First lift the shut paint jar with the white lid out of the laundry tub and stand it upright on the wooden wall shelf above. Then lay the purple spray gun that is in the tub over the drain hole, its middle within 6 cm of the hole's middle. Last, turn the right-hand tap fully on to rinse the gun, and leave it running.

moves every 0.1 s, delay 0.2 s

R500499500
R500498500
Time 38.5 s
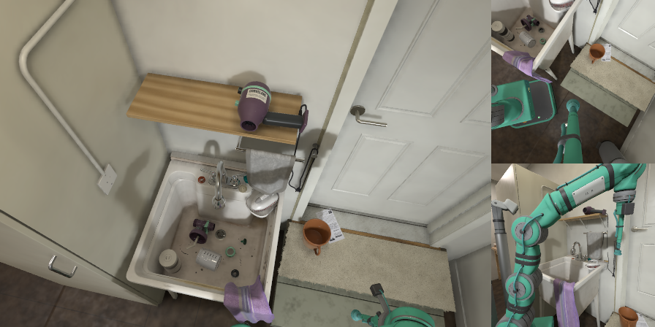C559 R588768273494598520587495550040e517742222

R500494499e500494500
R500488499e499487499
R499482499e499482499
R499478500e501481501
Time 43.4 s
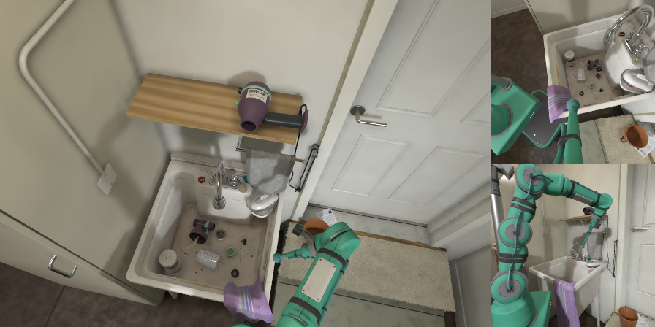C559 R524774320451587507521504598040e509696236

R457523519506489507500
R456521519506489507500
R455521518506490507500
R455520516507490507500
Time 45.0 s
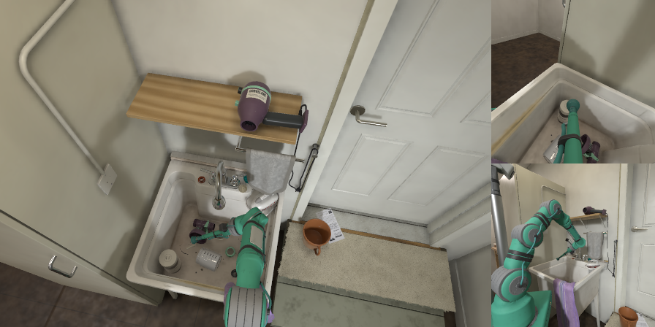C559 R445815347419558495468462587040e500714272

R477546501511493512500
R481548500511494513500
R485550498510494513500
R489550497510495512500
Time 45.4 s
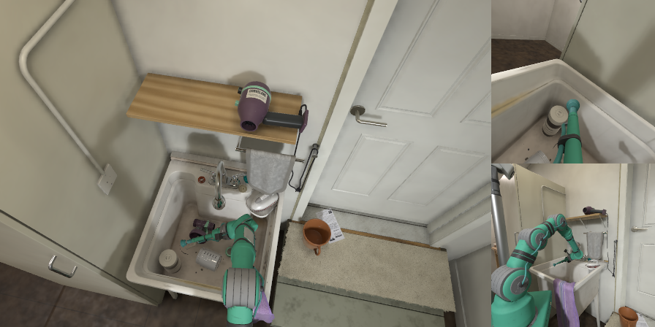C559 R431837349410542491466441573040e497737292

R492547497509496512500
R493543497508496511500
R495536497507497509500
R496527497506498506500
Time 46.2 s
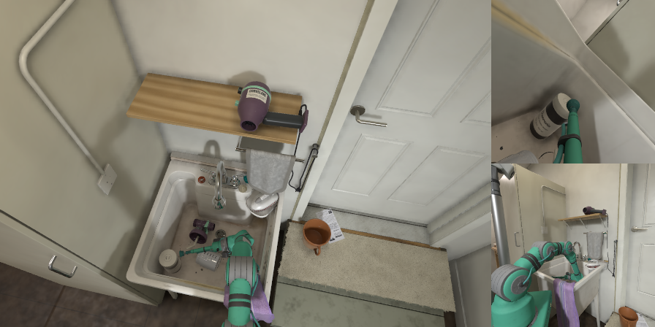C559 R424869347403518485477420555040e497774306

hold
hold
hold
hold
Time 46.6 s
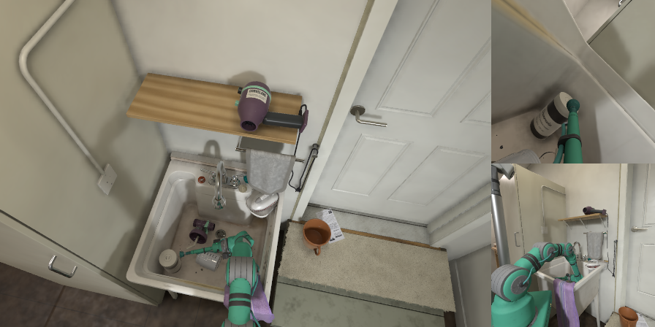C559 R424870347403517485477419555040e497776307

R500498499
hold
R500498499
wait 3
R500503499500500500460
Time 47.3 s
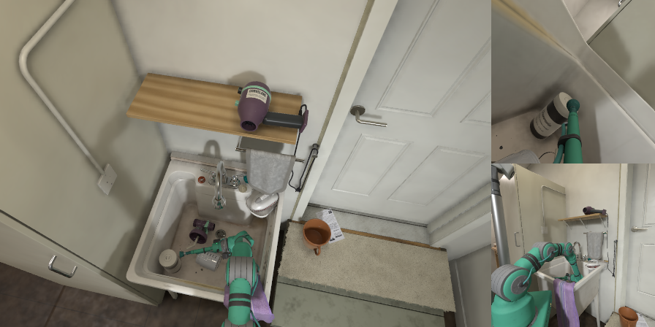C559 R424870347403517485477419555040e497775306

R500508500
R499516500
R498523501
R498529501
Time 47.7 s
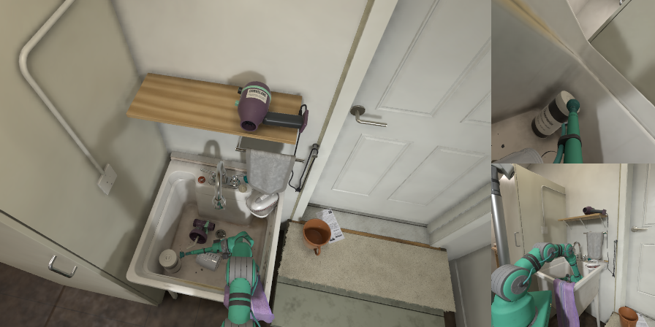C559 R424873347403517485477419555040e497777307

R498530501
R492526499
R487519498
R485509498e490510496
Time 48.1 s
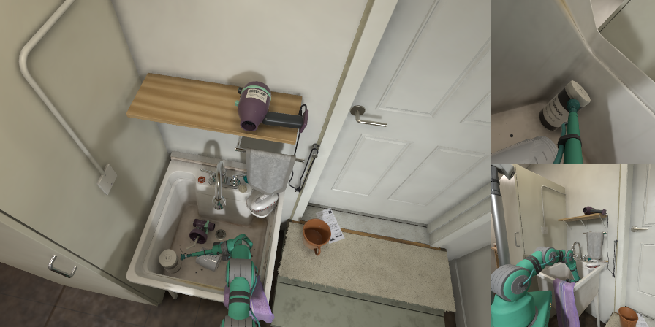C559 R422887348403517485477419555000e496792308

R486502498
R490499498
R493499498
hold
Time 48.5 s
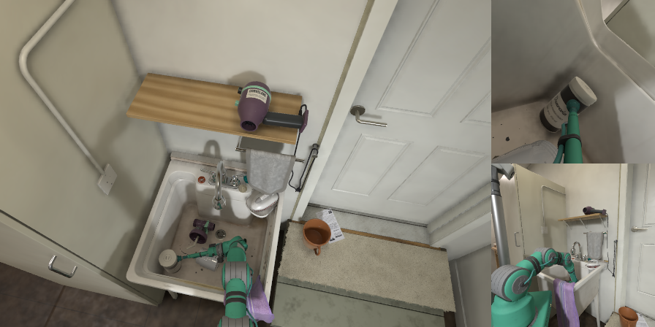C559 R417890347403517485477419555000e493795307

hold
R500496499
R501491499
R503481500
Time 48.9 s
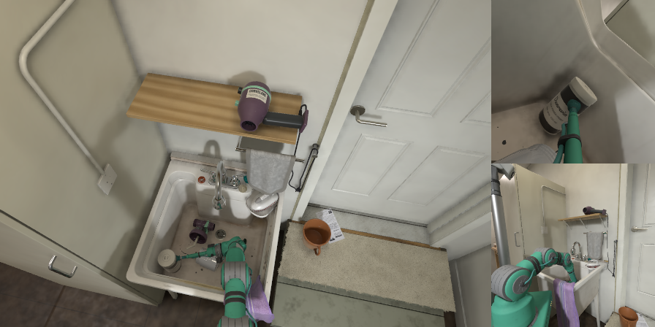C559 R416890347403517485478419555000e492795307

R505471501
R506463500500501501500
R506457499
R507451498500502501500
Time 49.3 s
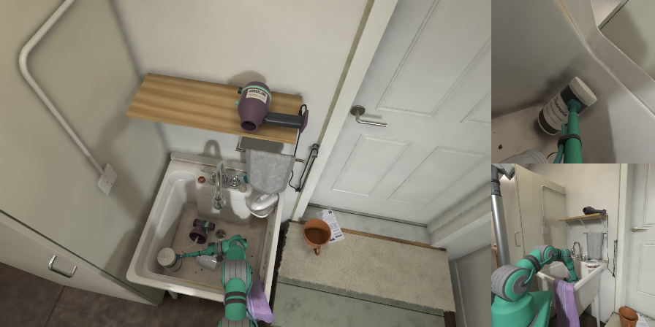C559 R417881347403518486477420555000e492787307

R508447497500504502500
R508445497501504502500
R508445497500504502500
R507444497500504502500
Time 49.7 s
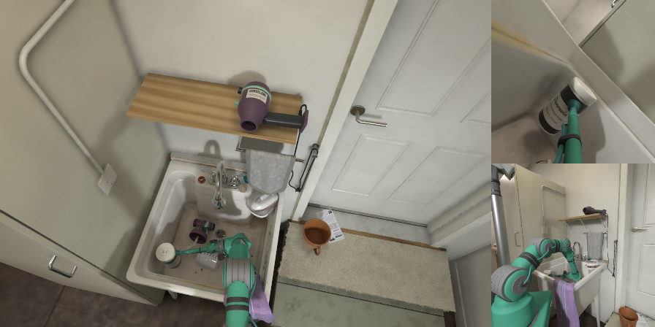C559 R421860346402516492482419556000e495768303

R507444497500504502500
R508445497500504502500
R508445498500504502500
R507445499500505502500
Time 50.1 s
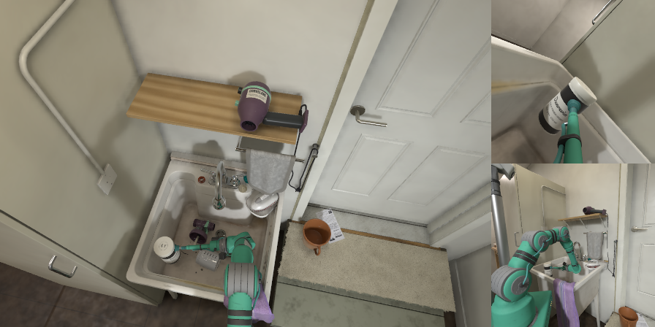C559 R424836345401515498487419557000e497747294

R507445500501506502500
R508445501501506501500
R507445503500506501500
R506445504500507501500
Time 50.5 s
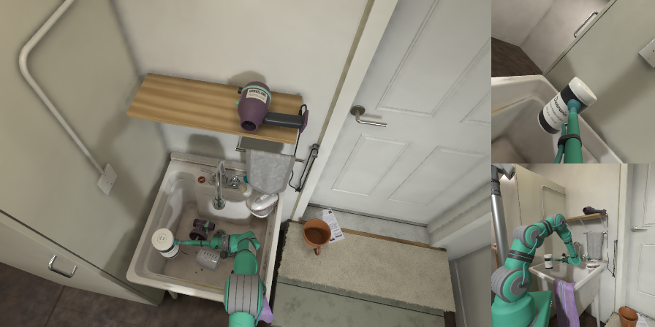C559 R428810346401513509494418558000e499725278

R506445505500508501500
R507445506500508502500
R507446507501508502500
R506446508501509501500
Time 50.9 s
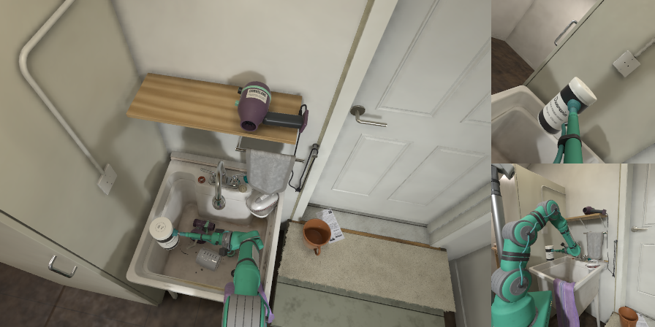C559 R431789348402512518501419558000e499714266

R506446510500509500500
R506446511500510500500
R506446512501511501500
R505446511501510501500
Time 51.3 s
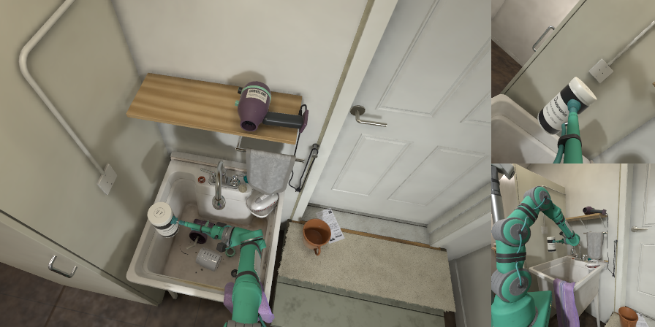C559 R434766352406512531509419557000e498704250

R505447512500510501500
R505446512500511501500
R505446512500511500500
R505446512500511500500
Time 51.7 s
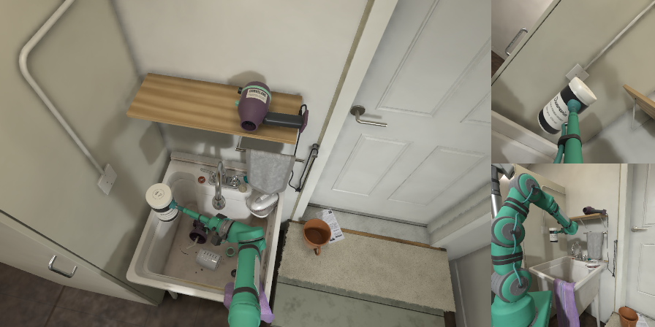C559 R437743357412511546518418555000e496698236

R505447512501511501500
R505447512501510501500
R505447512500510500500
R505447513500511500500
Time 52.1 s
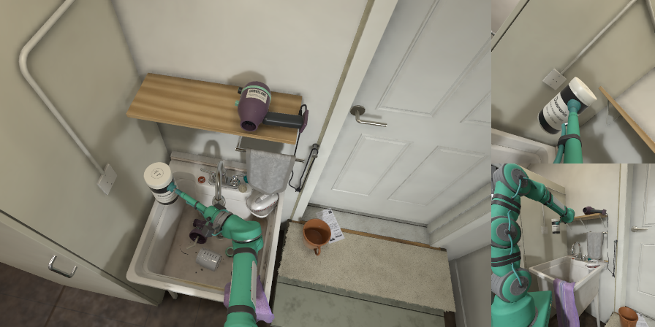C559 R440719363420511559527418551000e495694224

R504446512501511501500
R505447513501511501500
R506448515501511501500
R506450519501511501500
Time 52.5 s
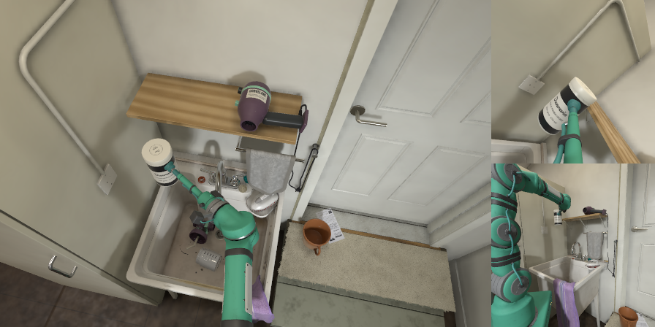C559 R443696368430511571534418546000e494693218

R506452524501511501500
R507457531500512501500
R509463538501512501500
R510472545501511501500
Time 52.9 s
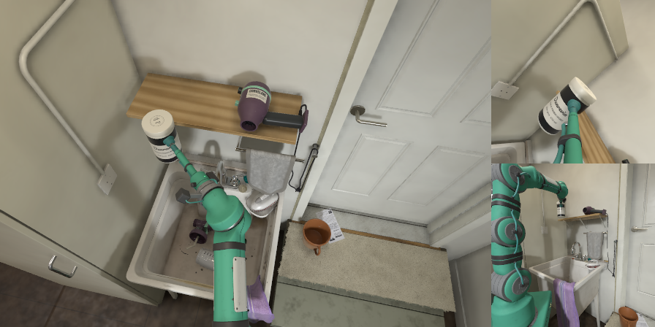C559 R446675377443511582541418540000e494692221

R510482550501510501500
R509491552502509501500
R509496551502508501500
R509500548501507501500
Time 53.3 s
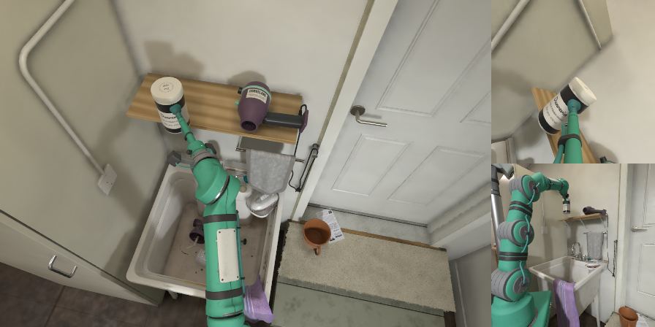C559 R451664397457512590547418533000e492696240

R509504544501507501500
R506511533501505501500
R503516519501503500500
R502514508
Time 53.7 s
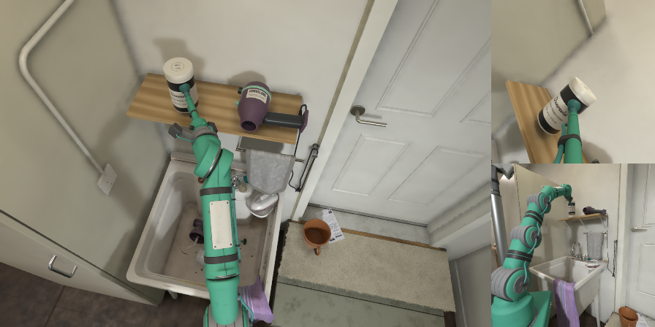C559 R455667418467511594551419528000e489706264

R500510502
R500506501
hold
hold
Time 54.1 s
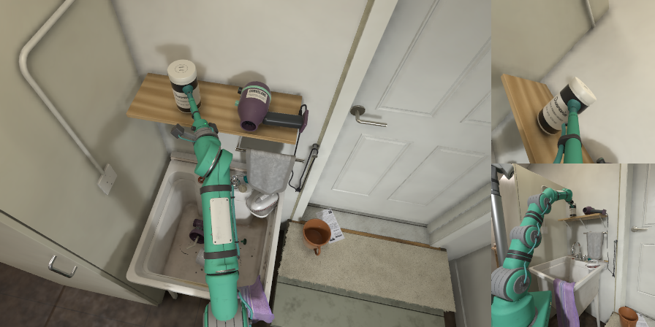C559 R455672420468511594551418527000e489706263

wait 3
R499499501
R498500502
hold
hold
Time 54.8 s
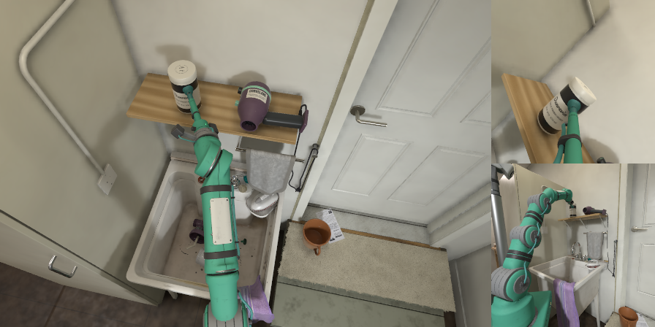C559 R455672420468511594551418527000e489705262

R500499501
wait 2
R500501501
R500503501499501500500
R500503502
R499503502499500501500
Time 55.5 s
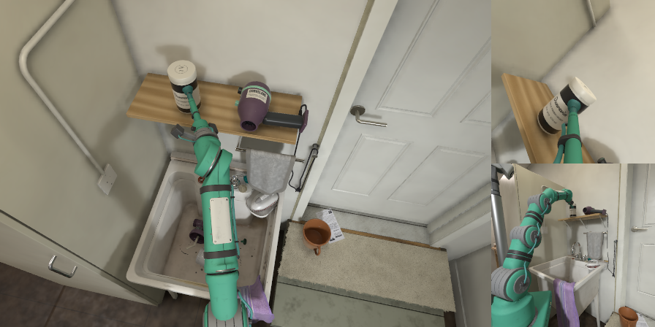C559 R455673421468511594551418527000e489706262

R499504501
R500504501
R500504501
R499506501
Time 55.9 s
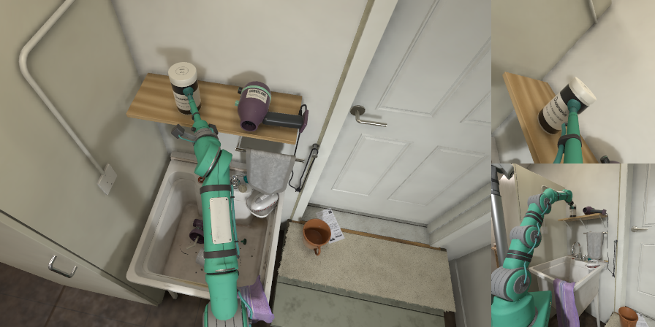C559 R455675421468512594552419528000e489705262

R499507502
R500499502
R500499503
hold
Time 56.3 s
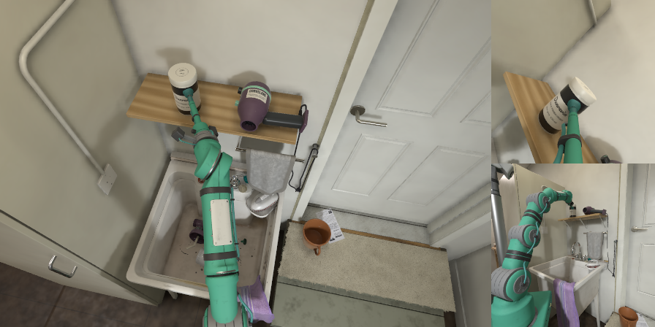C559 R455675420468511594552419527000e489705261

hold
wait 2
R500501502499500500530
hold
hold
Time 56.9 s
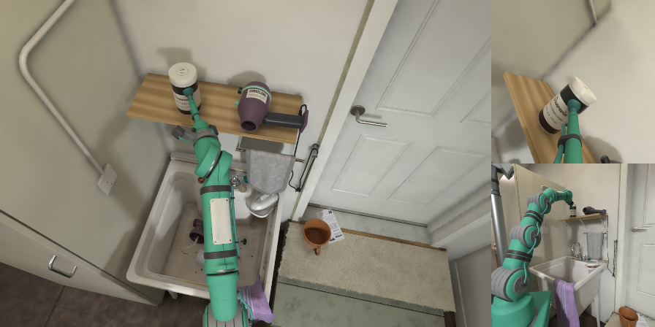C559 R455675421468512594552419528000e489705262

hold
hold
hold
R501498497
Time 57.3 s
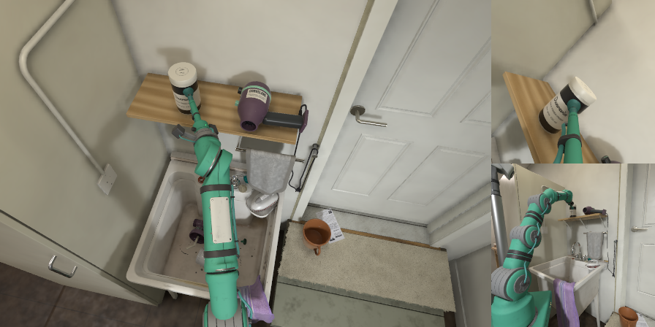C559 R455675422468513594552419528040e489705262

R501498495
R503497490500500499500
R505497485
R508496478499500499500
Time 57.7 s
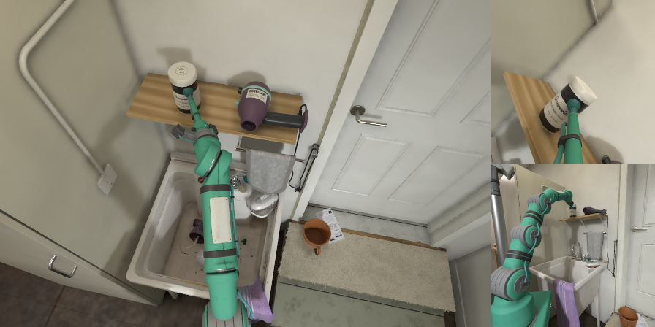C559 R455675421468513594552419528040e489705262

R510496470498500497500
R512496462497499495500
R512502455495499494500
R509513452494499492500
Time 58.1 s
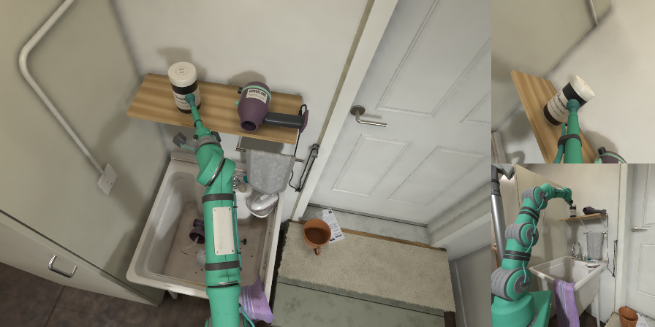C559 R458674412468514594549418529040e491700251

R504526455493498491500
R498537464492497490500
R492545475492496490500
R488549482492496490500
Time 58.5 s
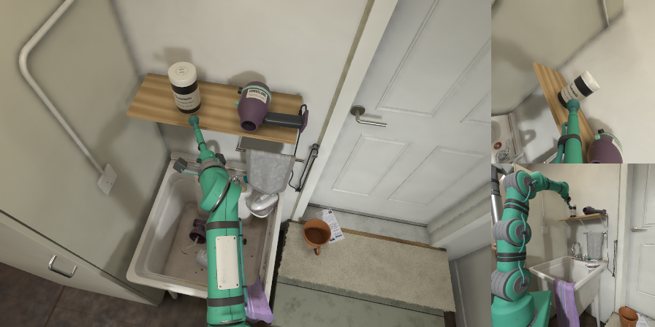C559 R462680392469524592540415536040e493694232

R487550485492497490500
R486550486492497490500
R486550487493496491500
R487550487493496491500
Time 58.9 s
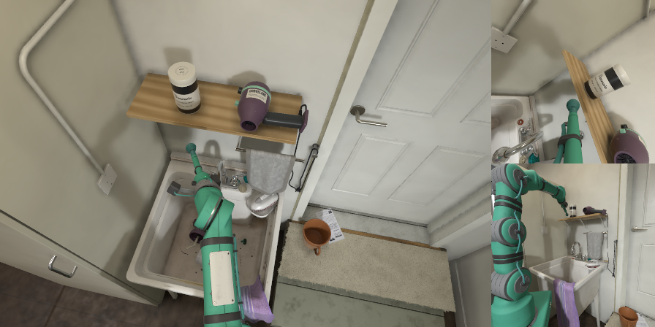C559 R456704383469540586523415547040e493693223

R487550487493497491500
R486550487493497491500
R486551487493496491500
R487550487493496491500
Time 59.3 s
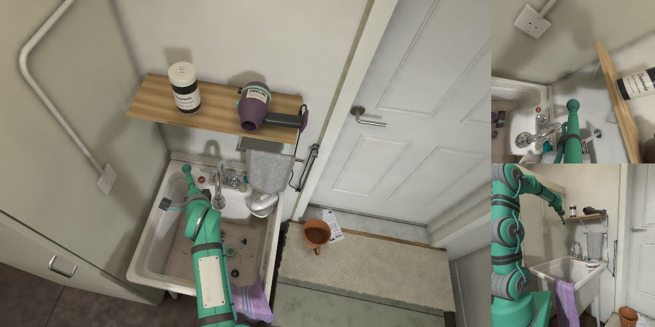C559 R450724378471551581510417555040e492693222

R488551488493496491500
R489552490493496491500
R489552492493496491500
R490552494493496491500
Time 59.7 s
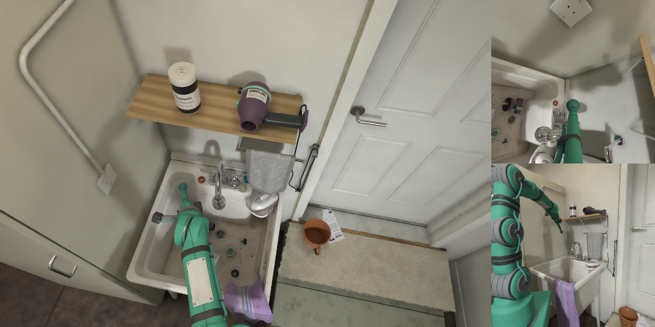C559 R444750372475563573494424564040e490694225

R492553496493496492500
R493553498493496492500
R494553499493495492500
R495553501492495492500
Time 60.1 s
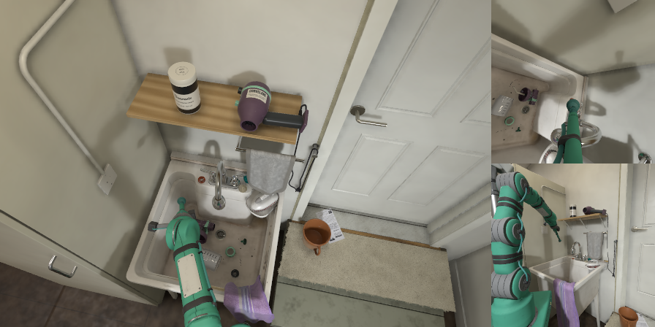C559 R440771370479573566482431570040e487695231

R497553503492495493500
R497554504493495493500
R499552506493495493500
R500552507493495493500
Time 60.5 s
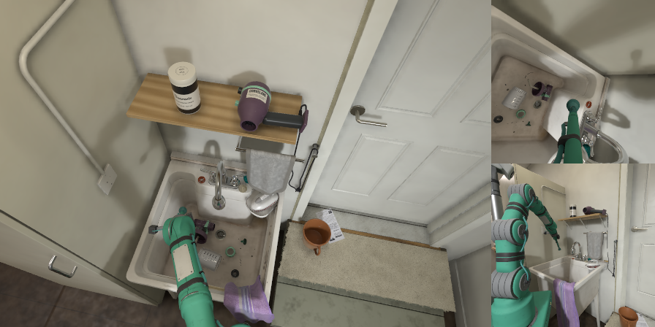C559 R437796371485582555468443576040e482700244

R501553509493494493500
R502552511492494494500
R502551512492495494500
R502552512493495494500
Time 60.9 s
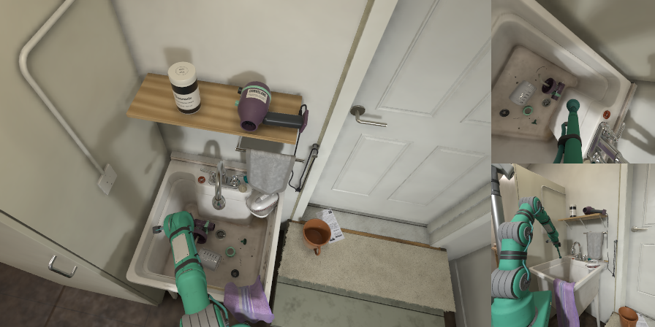C559 R437820374490589544456456579040e475709260

R502552512493495494500
R503551513494495495500
R504551513494495495500
R504551513494496495500
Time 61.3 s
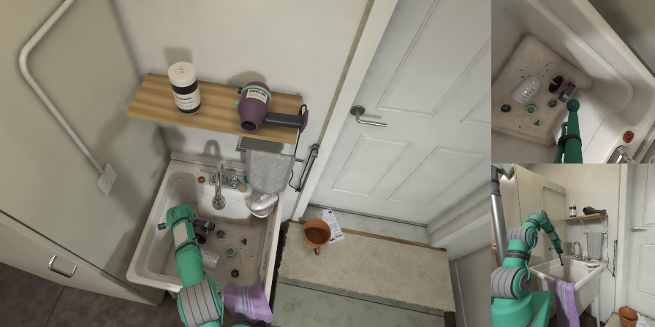C559 R437846381497595530445473579040e469727281

R504550515495497496500
R504548515496497497500
R504545515496498498500
R504541513497498498500
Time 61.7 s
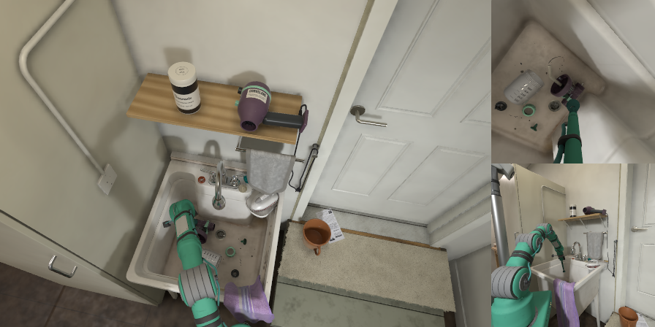C559 R439866387502598521440484578040e466743292

R503533511498498498500
R502524508499499499500
R502515506
R502508504500500500500
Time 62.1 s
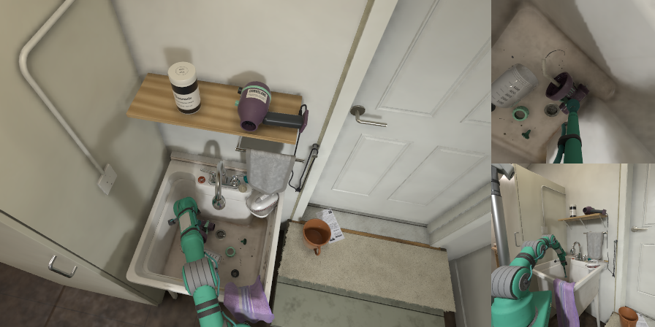C559 R440885393505599515437491577040e464763301

R501503501
hold
hold
hold
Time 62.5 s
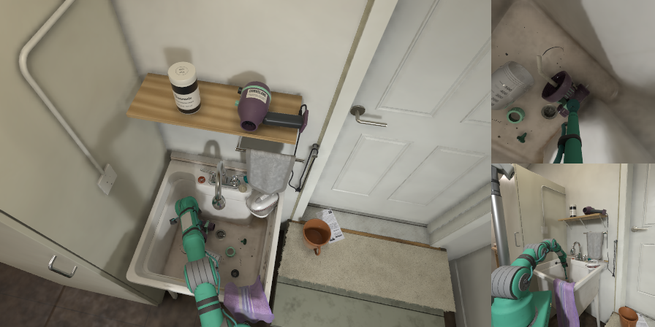C559 R441890395505599514437492577040e464769303

hold
hold
R501498498
hold
R501498499
